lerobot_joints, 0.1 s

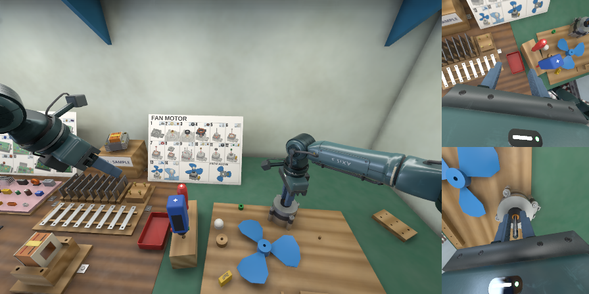R joints 83 31 -97 72 -92 78 -54, 555 -193 107, 0 0 -100, 100 10 0, 21. L joints 127 78 -115 121 95 -66 13, 443 289 313, 44 -25 -86, -50 -86 0, 56. Torso joints 437. Base. Camera 115 5 586, 84 4 -54, 5 -100 0
{"right_j1.pos": 83.1, "right_j2.pos": 31.0, "right_j3.pos": -97.4, "right_j4.pos": 71.8, "right_j5.pos": -92.4, "right_j6.pos": 78.0, "right_j7.pos": -54.1, "right_grip.pos": 19, "left_j1.pos": 127.0, "left_j2.pos": 77.8, "left_j3.pos": -114.8, "left_j4.pos": 121.4, "left_j5.pos": 95.4, "left_j6.pos": -66.2, "left_j7.pos": 13.4, "left_grip.pos": 51, "t1.pos": 437.2, "forward.pos": 0.0, "left.pos": 0.0, "turn_left.pos": 0.0}

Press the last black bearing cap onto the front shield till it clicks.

{"right_j1.pos": 81.1, "right_j2.pos": 29.8, "right_j3.pos": -98.0, "right_j4.pos": 69.4, "right_j5.pos": -92.9, "right_j6.pos": 76.2, "right_j7.pos": -55.2, "right_grip.pos": 19, "left_j1.pos": 126.7, "left_j2.pos": 77.0, "left_j3.pos": -114.9, "left_j4.pos": 120.5, "left_j5.pos": 95.7, "left_j6.pos": -66.0, "left_j7.pos": 13.3, "left_grip.pos": 51, "t1.pos": 435.9, "forward.pos": 0.1, "left.pos": 0.1, "turn_left.pos": 0.0}
